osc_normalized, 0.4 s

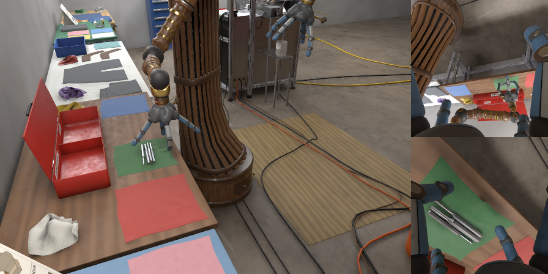R 219 -800 907, 0 1 -100, 75 -66 -1, 114, tips 0 -73 179, 145 0 158, 0 61 179, -141 0 162. L 561 -263 1241, -29 -18 -94, 94 -22 -25, 195, tips 0 110 179, 146 0 157, 0 -110 179, -146 0 157. Base. Camera 984 -1693 1599, -46 73 -51, 86 51 -3

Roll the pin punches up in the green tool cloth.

[-0.004, 0.002, -0.021, 0.000, 0.000, 0.000, 0.19, 0.000, 0.094, 0.000, 0.000, 0.000, 0.000, 0.000, -0.097, 0.000, 0.000, 0.000, 0.000, 0.000, 0.000, 0.000, 0.000, 0.000, 0.000, -1.00, 0.000, 0.000, 0.000, 0.000, 0.000, 0.000, 0.000, 0.000, 0.000, 0.000, 0.000, 0.000, 0.000, 0.000, 0.000]
